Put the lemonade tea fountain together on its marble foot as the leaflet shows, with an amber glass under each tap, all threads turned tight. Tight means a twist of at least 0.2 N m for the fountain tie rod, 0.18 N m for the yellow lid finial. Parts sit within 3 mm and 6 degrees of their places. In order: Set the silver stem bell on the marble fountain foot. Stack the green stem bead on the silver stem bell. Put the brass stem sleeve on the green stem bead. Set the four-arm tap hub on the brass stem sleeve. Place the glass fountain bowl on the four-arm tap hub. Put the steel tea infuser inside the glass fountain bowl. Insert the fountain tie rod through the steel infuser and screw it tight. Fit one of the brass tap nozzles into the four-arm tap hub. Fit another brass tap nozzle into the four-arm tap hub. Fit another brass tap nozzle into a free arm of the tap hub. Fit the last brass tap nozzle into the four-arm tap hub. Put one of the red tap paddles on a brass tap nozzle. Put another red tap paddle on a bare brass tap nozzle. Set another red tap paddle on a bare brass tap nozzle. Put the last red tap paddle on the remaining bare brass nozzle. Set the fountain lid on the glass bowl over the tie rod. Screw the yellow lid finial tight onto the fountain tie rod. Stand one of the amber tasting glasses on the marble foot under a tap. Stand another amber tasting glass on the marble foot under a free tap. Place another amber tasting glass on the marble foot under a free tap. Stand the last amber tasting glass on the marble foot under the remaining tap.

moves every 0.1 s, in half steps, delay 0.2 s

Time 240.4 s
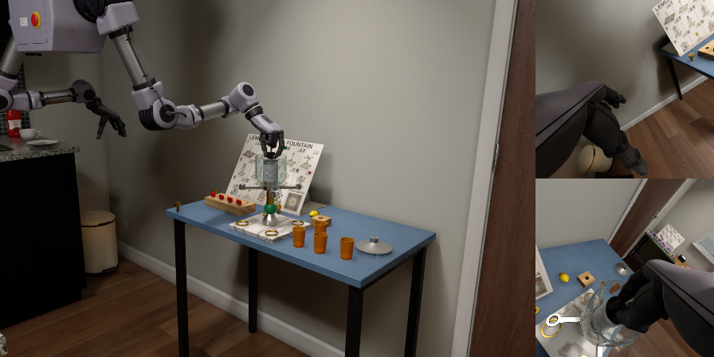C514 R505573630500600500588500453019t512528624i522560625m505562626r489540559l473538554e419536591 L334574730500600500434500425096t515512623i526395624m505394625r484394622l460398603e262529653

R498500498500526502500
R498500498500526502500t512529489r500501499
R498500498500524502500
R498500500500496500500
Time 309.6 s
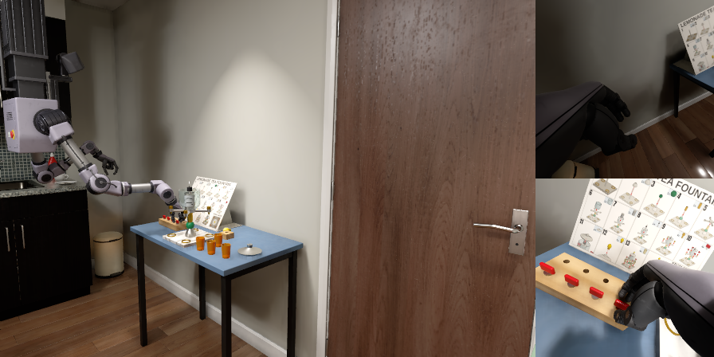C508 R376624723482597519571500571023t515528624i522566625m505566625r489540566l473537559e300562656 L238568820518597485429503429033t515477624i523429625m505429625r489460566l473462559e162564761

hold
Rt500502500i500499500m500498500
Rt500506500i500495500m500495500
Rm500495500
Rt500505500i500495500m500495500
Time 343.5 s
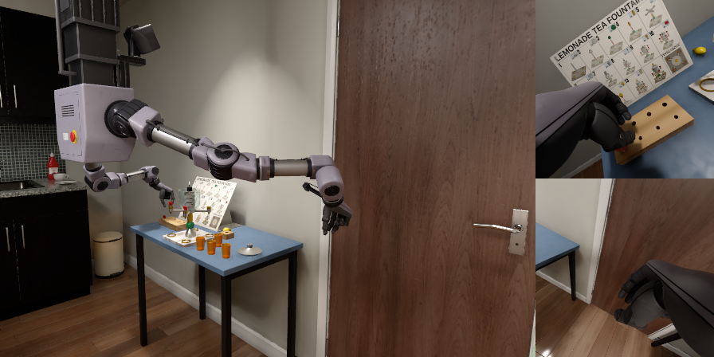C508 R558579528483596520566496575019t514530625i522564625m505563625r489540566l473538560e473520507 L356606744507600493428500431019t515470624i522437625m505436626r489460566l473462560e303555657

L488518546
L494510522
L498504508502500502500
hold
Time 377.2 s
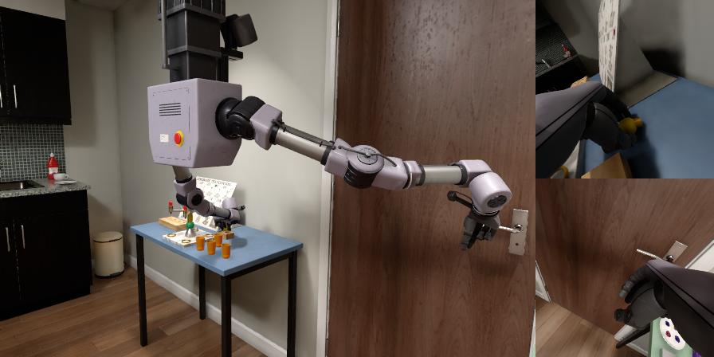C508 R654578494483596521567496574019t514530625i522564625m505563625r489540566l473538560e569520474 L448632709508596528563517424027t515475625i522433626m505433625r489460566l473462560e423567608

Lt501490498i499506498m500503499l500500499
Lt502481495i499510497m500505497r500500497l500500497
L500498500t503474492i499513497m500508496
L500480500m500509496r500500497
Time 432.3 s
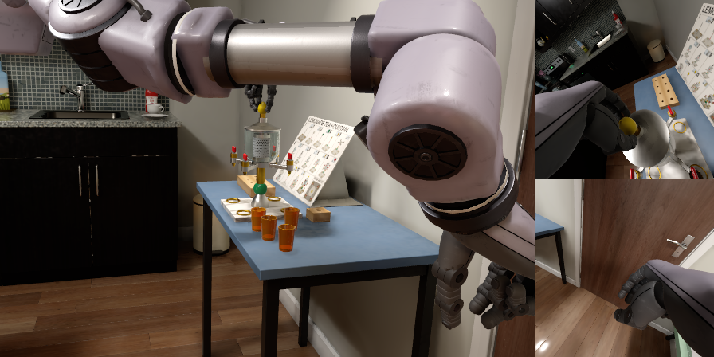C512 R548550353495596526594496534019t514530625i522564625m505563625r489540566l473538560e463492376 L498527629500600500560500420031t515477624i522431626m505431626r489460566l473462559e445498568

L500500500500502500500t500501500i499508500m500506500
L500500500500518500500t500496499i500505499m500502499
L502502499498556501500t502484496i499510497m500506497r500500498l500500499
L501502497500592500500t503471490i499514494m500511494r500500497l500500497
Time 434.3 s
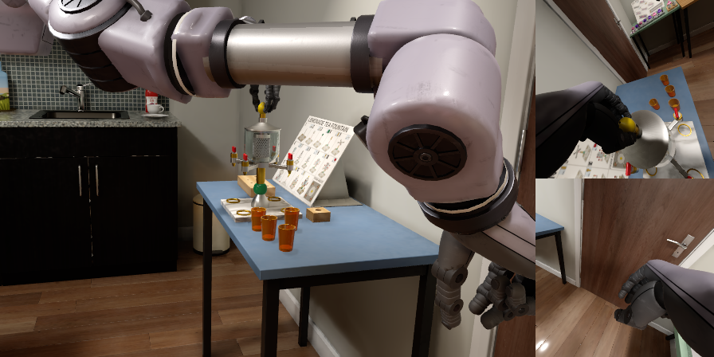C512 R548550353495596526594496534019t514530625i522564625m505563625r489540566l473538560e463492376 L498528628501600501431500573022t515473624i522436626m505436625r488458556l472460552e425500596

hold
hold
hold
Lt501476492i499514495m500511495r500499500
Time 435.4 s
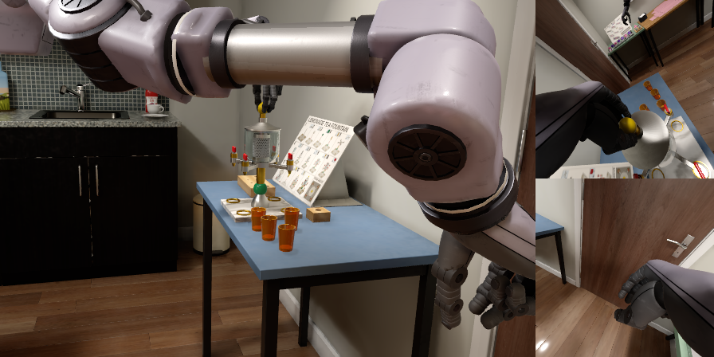C512 R548550353495596526594496534019t514530625i522564625m505563625r489540566l473538560e463492376 L498527628500600500450500587027t516476625i522434626m505435626r488458556l472460552e433486595

L501500502501462502500t500506500m500493500r500501505l500501504
L500500500501434502500t499504500r500500507l500501505
L499502498500412500500t500500501r500501506l500501505
L499502498499398498500m500499500r500501505l500501504
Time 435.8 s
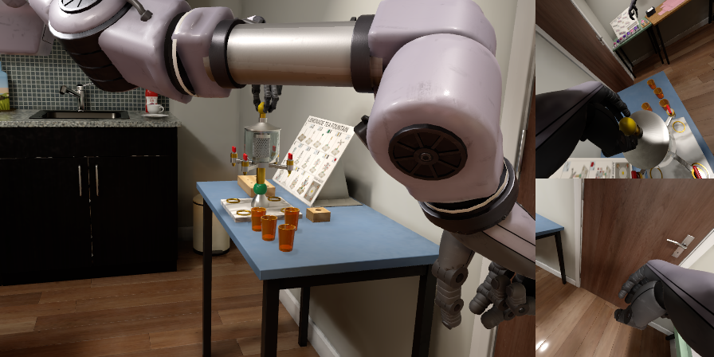C512 R548550353495596526594496533019t514530625i522564625m505563625r489540566l473538560e463492376 L499527629500600500440500580037t516480624i523428625m505429625r488459559l473461553e430492596

L502500499499390498500t500498500i500501500
L502500499499388498500
L503500501499386498500
L501500502500386500500
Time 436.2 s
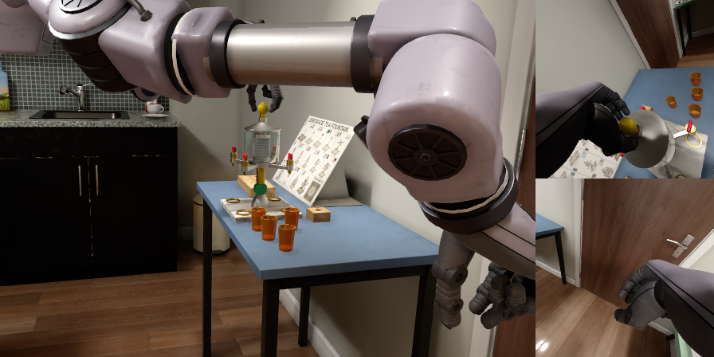C512 R548550353495596526594496534019t514530625i522564625m505563625r489540566l473538560e463492376 L498527629499600500402499522039t515480625i523426625m505427625r489460565l473462559e416512593

L501500502500386500500
L500500500501384502500
L500500500501384502500
L502500499499386503500
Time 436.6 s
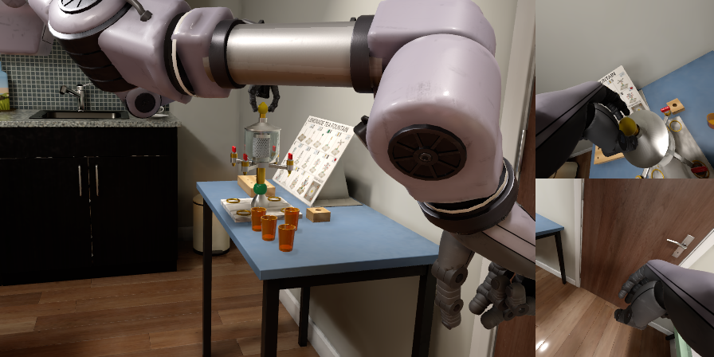C512 R548550353495596526594496533019t514530625i522564625m505563625r489540566l473538560e463492376 L499528629501600499417500444038t515480624i523427625m505427625r489460566l473462559e419521580

L502500499500386504500
L500500500500386504500
L500498500502386504500
L500498500502386504500
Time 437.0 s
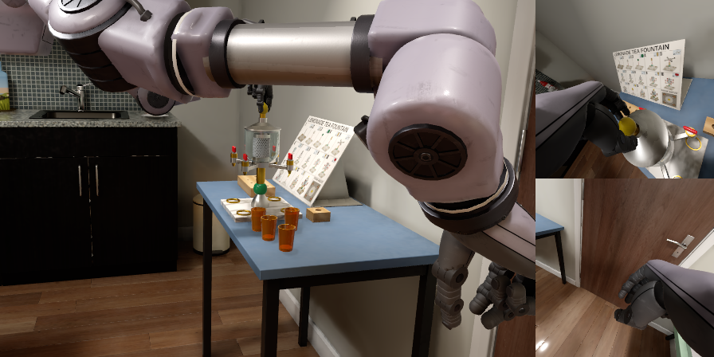C512 R548550353495596526594496533019t514530625i522564625m505563625r489540566l473538560e463492376 L499528629501600499495499400038t515480624i523427625m505427625r489460566l473462559e435513567

L499498498501416502500
L497496499501458502500
L497500499
hold
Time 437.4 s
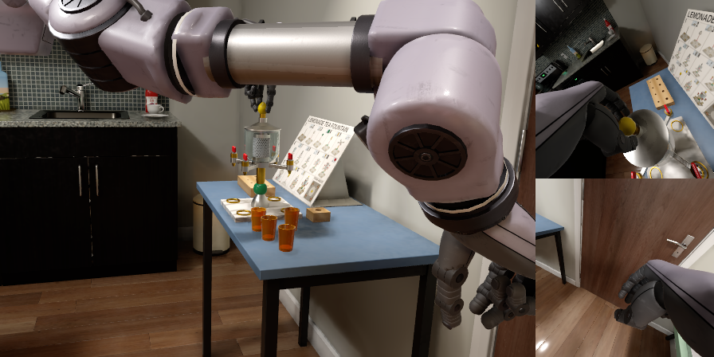C512 R548550353495596526594496533019t514530625i522564625m505563625r489540566l473538560e463492376 L499527629501600500557500418038t515480624i523427625m505427625r489460566l473462559e444499568

Lm500501500
Lt500497500i500503500m500504500
L500500500500502500500t500496500i500504500m500505500
L503500501t500496500i500504500m500505500
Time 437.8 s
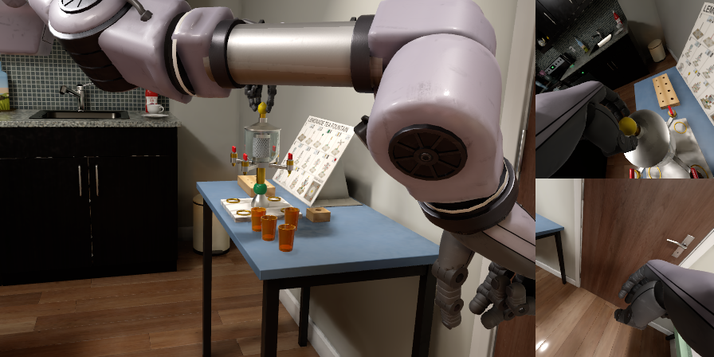C512 R548550353495596526594496534019t514530625i522564625m505563625r489540566l473538560e463492376 L498527629500600500560500420038t515480624i523427625m505427625r489460566l473462559e445497568

L503500501500502500500t500496500i500504500m500505500
Lt500496500i500504500m500505500
L498500501500502500500t500496500i500504500m500505500
L500500500500526500500t500501500i500504500m500501500
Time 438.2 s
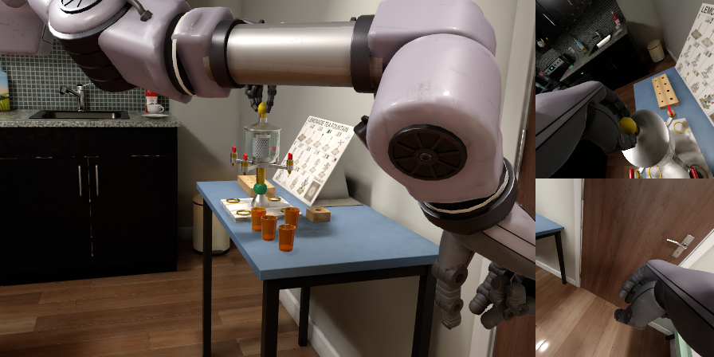C512 R548550353495596526594496534019t514530625i522564625m505563625r489540566l473538560e463492376 L499527629500600500560500420029t515476624i522431625m505432625r489460566l473462559e445497568

L500500500499562498500i500505500
L499502498500588500500t500491498i500503499m500505498
L499502498500598500500t501478494i499508497m500511495r500499498l500500498
L502502499500600500500t503468488i499513495m500515493r500500497
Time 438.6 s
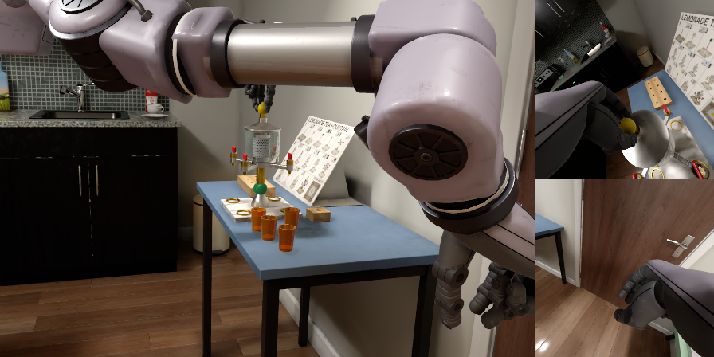C512 R548550353495596526594496534019t514530625i522564625m505563625r489540566l473538560e463492376 L499527629500600500542499409027t515476625i522435626m505434626r489460566l473462559e442504567

L502500499500600500500t503468488i499514495m500515493l500500497
L500500500500602500500m500515494r500500497
L500498500499602498500t503470489i499514495r500500497l500500498
L502498499499596498500l500500498
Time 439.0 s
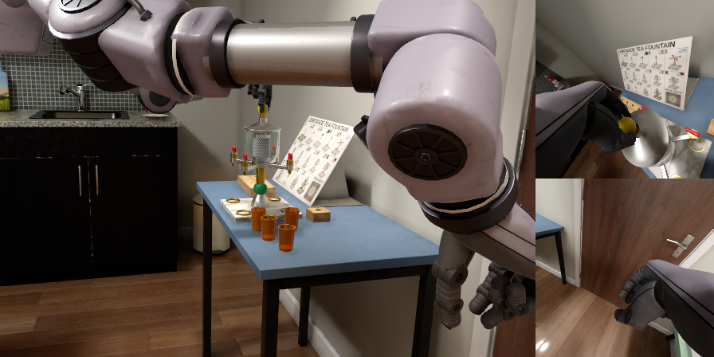C512 R548550353495596526594496534019t514530625i522564625m505563625r489540566l473538560e463492376 L499528629500600500472499404022t515473624i522435625m505436625r489460563l473462557e430517569

L500498500500584500500r500500497l500500498
L502498499500576500500
L502498499499572498500r500499497l500499498
L502498499499570498500
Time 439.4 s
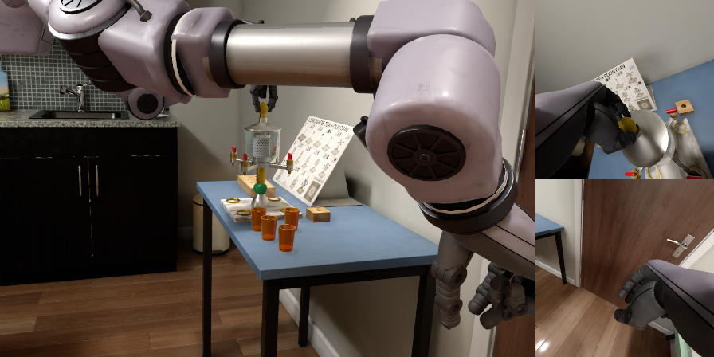C512 R548551353495596526594496534019t514530625i522564625m505563625r489540566l473538560e463492376 L499528629499600500418500442022t516473624i522435625m505436625r489460560l473462554e420521579

L502498499497572499500
L502498499497562499500t499470488r500499499l500499498
L501498497499544498500
L500498496499530498500t495470488i499515495m500512494r500499499
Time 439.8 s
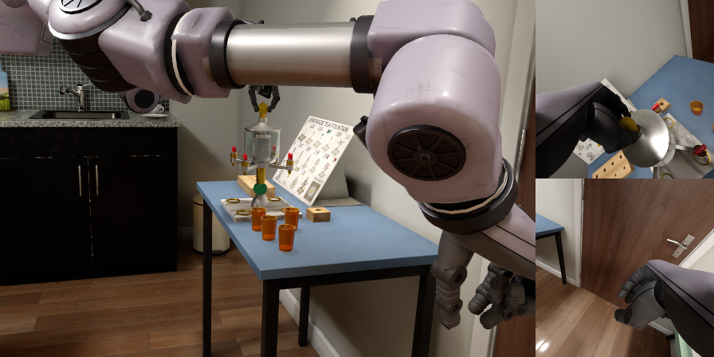C512 R548551353495596526594496534019t514530625i522564625m505563625r489540566l473538560e463492376 L499528629499600500400499490022t519473624i522435625m505437625r488459557l473461553e415516589

L502500499500492500500
Lt494471489m500513494r500499499l500499500
hold
hold
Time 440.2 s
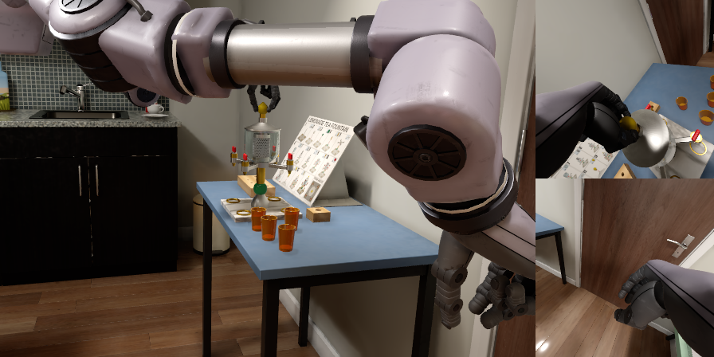C512 R548551353495596526594496534019t514530625i522564625m505563625r489540566l473538560e463492376 L499528629500600500400500504022t519473624i522435625m505437625r488458556l472461551e415515591

hold
L502500499498502501500t496469488i499516495m500514494
L501498497498504501500t496467486m500515493
L501498497500510500500
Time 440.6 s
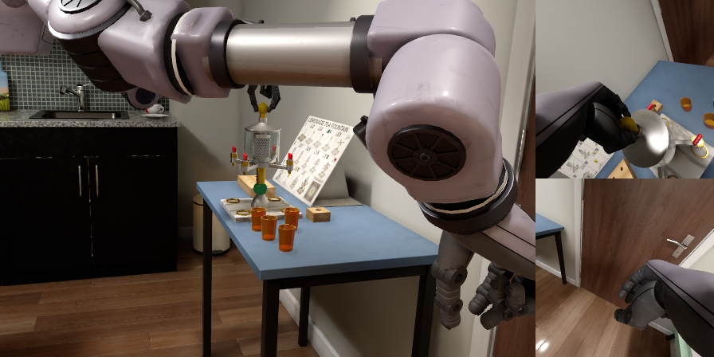C512 R548551353495596526594496534019t514530625i522564625m505563625r489540566l473538560e463492376 L499528629500600500400500503022t518473624i522435625m505437625r488457556l472460551e415515591

L502498499500516500500t496467486i499517494
Lt495467486
L502498499499506498500
hold
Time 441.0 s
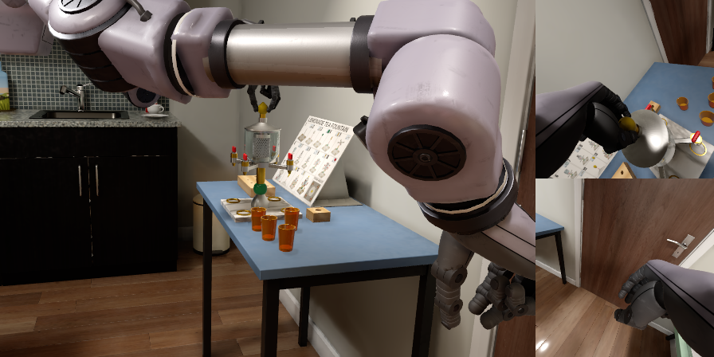C512 R548551353495596526594496534019t514530625i522564625m505563625r489540566l473538560e463492376 L498528629500600500401500510022t518472624i522435625m505437625r488457556l472460551e415514592

hold
Lt497475491i499513496m500512495
Lt498491498i500504499m500504499
Lt500501500i500499500m500499500
hold
Lt499500500i500499500m500499500
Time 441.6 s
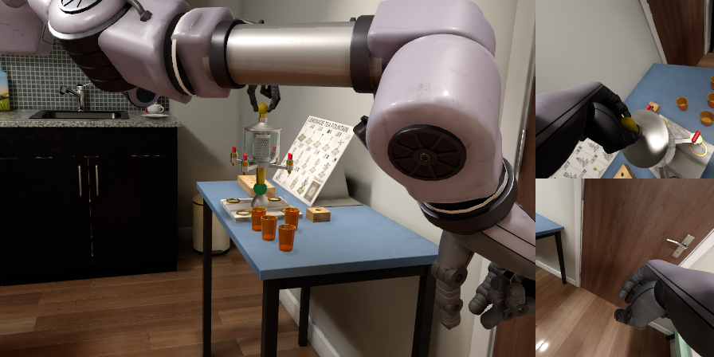C512 R548551353495596526594496534019t514530625i522564625m505563625r489540566l473538560e463492376 L499528629500600500401500511023t518473624i522435625m505436625r488457556l472460551e415514592

L500500500499502503500t499500500i500499500m500499500
L500500500t499501500i500497500m500497500
L500498500500500500500t498505499i501493500m500492499r500501503l500501502
L500484500t497509499i501490500m500489499r500501505l500501504
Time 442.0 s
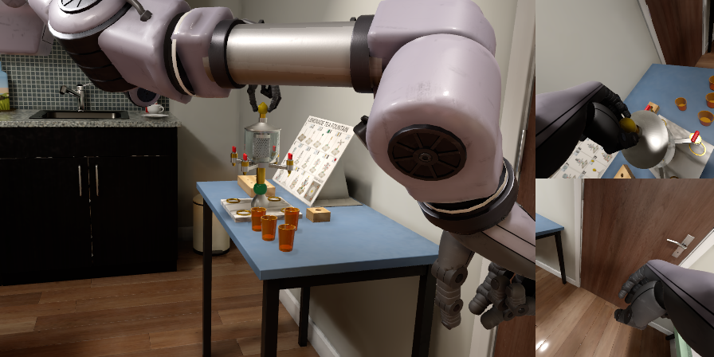C512 R548550353495596526594496533019t514530625i522564625m505563625r489540566l473538560e463492376 L499527628499600500401500512027t518476625i522433625m505434626r488457556l472460551e415513592

L500466500t497511499i501488500m500488500r500501505l500501504
L501456497t498510500i501488500m500489500r500501505l500501505
L498462492498498501500i501493500r500501505l500501504
L493478474496492500500m500496500r500501505l500501504
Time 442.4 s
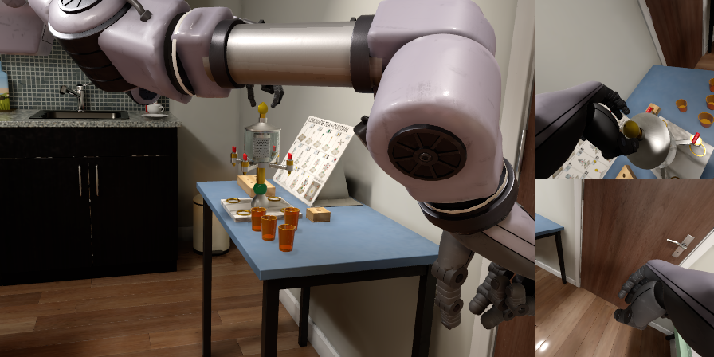C512 R548550353495596526594496533019t514530625i522564625m505563625r489540566l473538560e463492376 L499523628500600500401500512048t515485624i523422625m505422625r488458560l473461555e416512593

L487492455490486499500r500501503
L481502428486478499500
L476502411483472498500
L475502402481468499500
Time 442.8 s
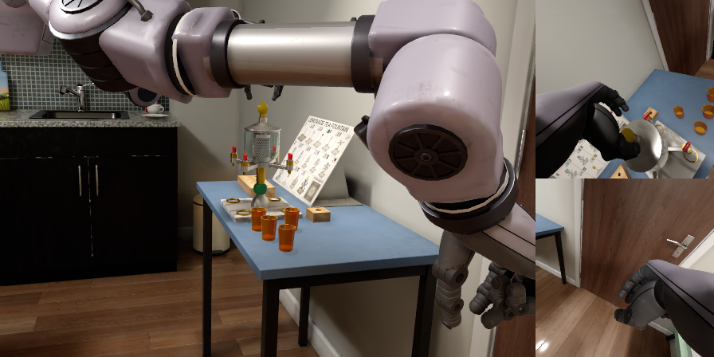C512 R548550353495596526594496534019t514530625i522564625m505563625r489540566l473538560e463492376 L497519621501600495400501504058t515490624i524417625m505417625r489460566l473462559e415513592

L475504402481468499500
L478514410480468497500
L478526419481468494500
L479540434481470494500
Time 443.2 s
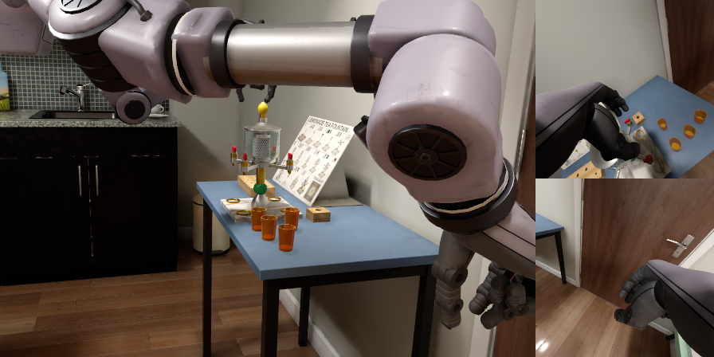C512 R548550353495596526594496533019t514530625i522564625m505563625r489540566l473538560e463492376 L492519601505598483402502481058t515490624i524417625m505417625r489460566l473462559e411524583

L484552447483470494500
L488566461483468494500
L491578471484468491500
L493592483484468488500
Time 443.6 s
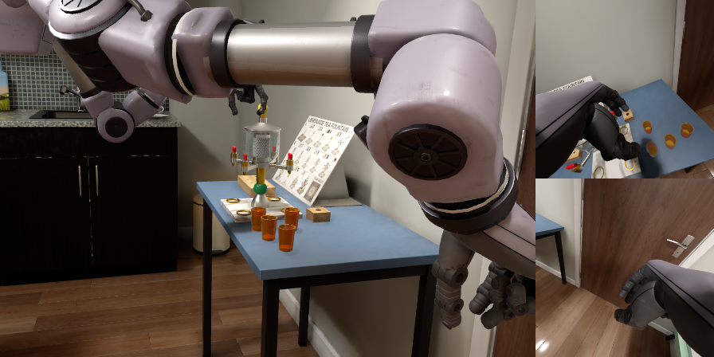C512 R548550353495596526594496534019t514530625i522564625m505563625r489540566l473538560e463492376 L488528587515595473409502459058t515490624i524417625m505417625r489460566l473462559e404535567

L494604494486470487500
L495610498486468487500
L496610500486468487500
L497602499487470489500
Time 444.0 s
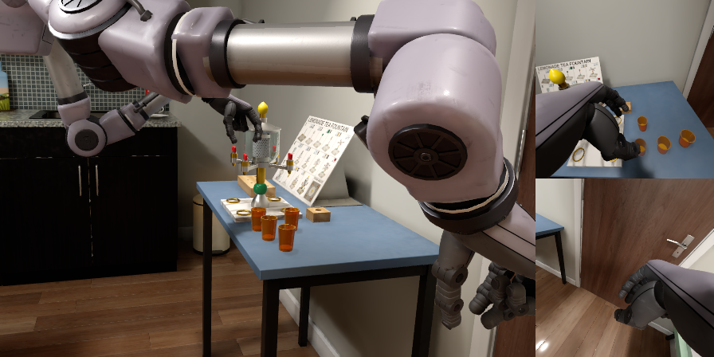C512 R548550353495596526594496534019t514530625i522564625m505563625r489540566l473538560e463492376 L487548584529590467421503439058t515490624i524417625m505417625r489460566l473462559e391543554

L497590499490474490500
L498580501490476490500
L497576499491478491500
L497578499491478491500
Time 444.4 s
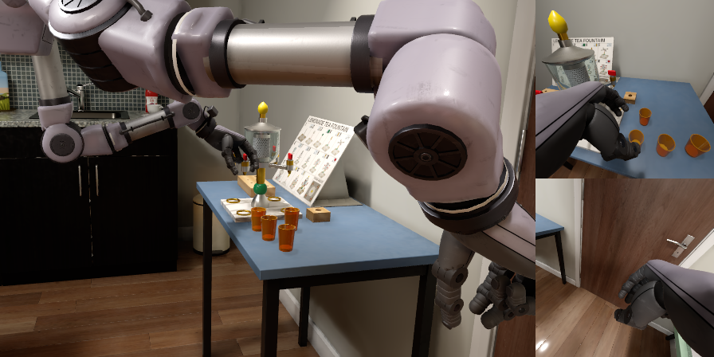C512 R548550353495596526594496534019t514530625i522564625m505563625r489540566l473538560e463492376 L487568584543584466435503424058t515490624i524417625m505417625r489460566l473462559e380546545

L497576499491478491500
L497564499492480493500
L500548500494484494500
L500526500
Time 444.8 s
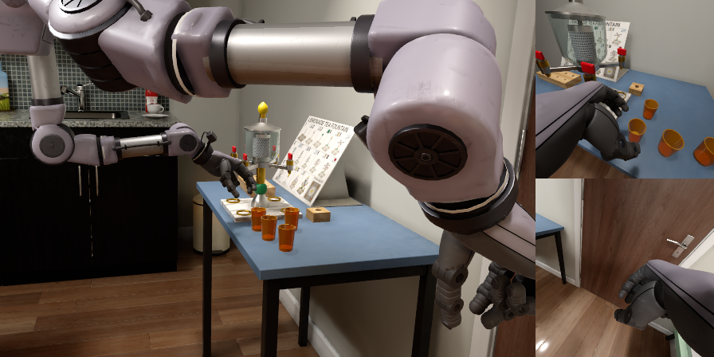C512 R548550353495596526594496533019t514530625i522564625m505563625r489540566l473538560e463492376 L487584584553578468448500415058t515490624i524417625m505417625r489460566l473462559e377546540

hold
hold
L500500500
hold
hold
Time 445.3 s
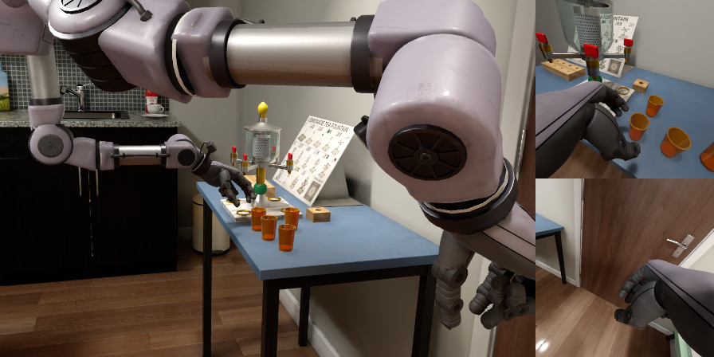C512 R548550353495596526594496534019t514530625i522564625m505563625r489540566l473538560e463492376 L487588584556577469453500412058t515490624i524417625m505417625r489460566l473462559e377546538

hold
L521498500
L540496498
L549500498
L542510497500498500500
L527528499
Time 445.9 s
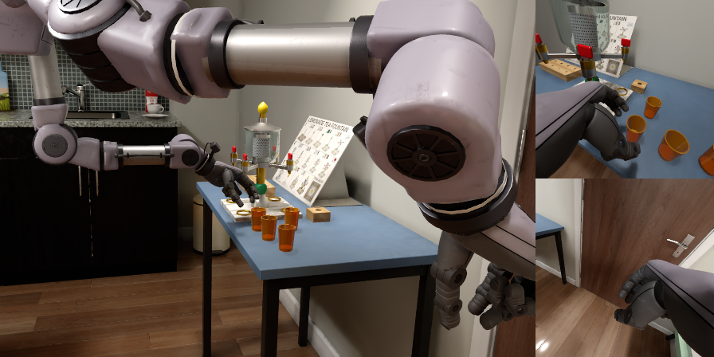C512 R548551353495596526594496533019t514530625i522564625m505563625r489540566l473538560e463492376 L491588584556577469452500412058t515490624i524417625m505417625r489460566l473462559e380546538

L511540499
L500544500
L498538501
L500522500
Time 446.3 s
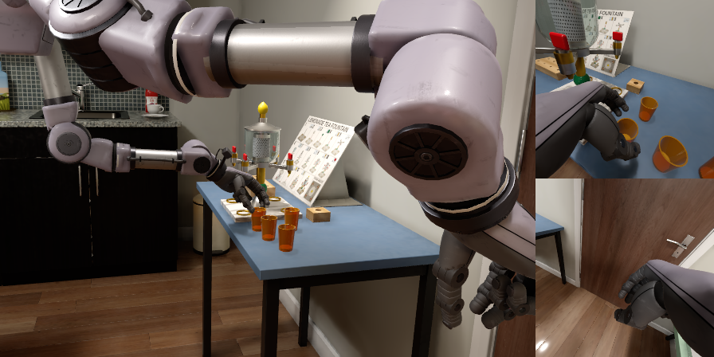C512 R548550353495596526594496534019t514530625i522564625m505563625r489540566l473538560e463492376 L497593583557577470453500412058t515490624i524417625m505417625r489460566l473462559e387545539

L500508500
hold
hold
hold
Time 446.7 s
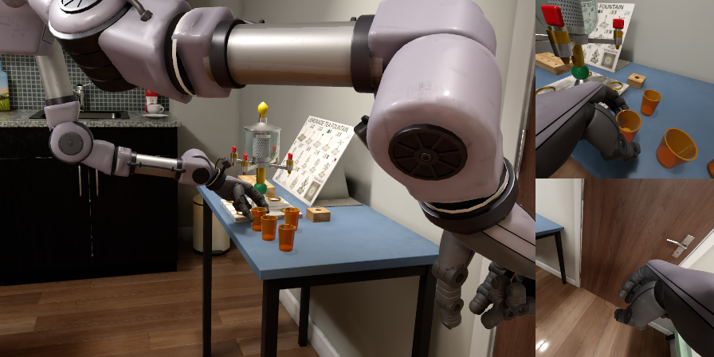C512 R548550353495596526594496534019t514530625i522564625m505563625r489540566l473538560e463492376 L497598583557577470453500412058t515490624i524417625m505417625r489460566l473462559e388545539

hold
Lt500495500i500504500m500503500
Lt500494500i499505500m500505500
Li499505500
Lt500495500i500505500m500505500
Li500505500m500505500
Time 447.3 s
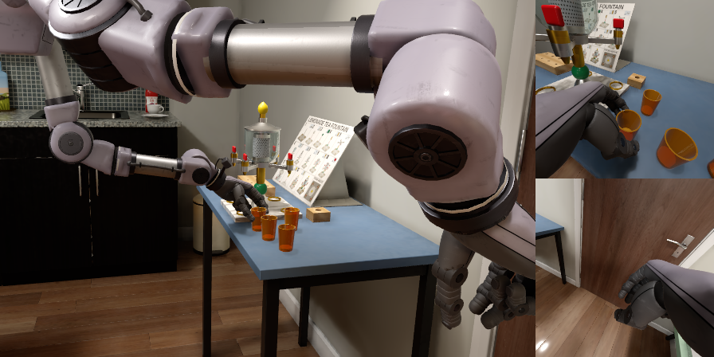C512 R548550353495596526594496534019t514530625i522564625m505563625r489540566l473538560e463492376 L497598583557577470453500412050t515486624i523420625m505420625r489460566l473462559e388545539

Lt500496500i500505500m500505500
Lt500497500i500505500m500505500
Lt500497500i500504500m500505500
Lt500497500i500505500m500505500
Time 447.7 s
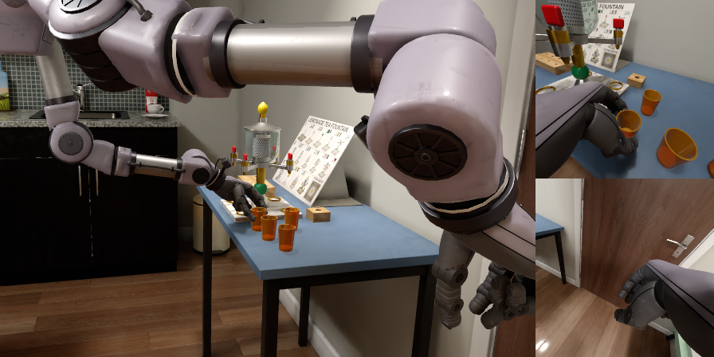C512 R548550353495596526594496534019t514530625i522564625m505563625r489540566l473538560e463492376 L497598583557577470453500412040t515481624i523426625m505426625r489460566l473462559e388545539

Lt500501500i500499500m500505500
Lt500497500i500501500m500501500
Lt501492499i500503499m500501499r500500498l500500498
Lt501486498i500506499m500503498r500500497
Lt501488498l500500497
L500490500t501488498i499506499m500506498r500500497
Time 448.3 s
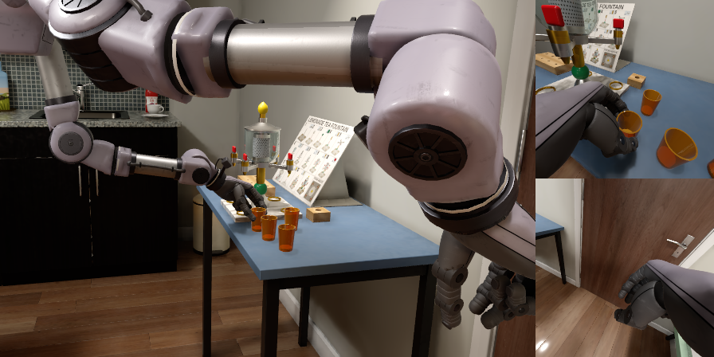C512 R548550353495596526594496534019t514530625i522564625m505563625r489540566l473538560e463492376 L497598583557577470453500412036t515480624i523428625m505429625r489460565l473462558e388545539

L497470499t501489498i499507499r500500497l500500498
L486462503500502500500l500500498
L469470506500504500500r500500497l500500498
L445484512500506500500
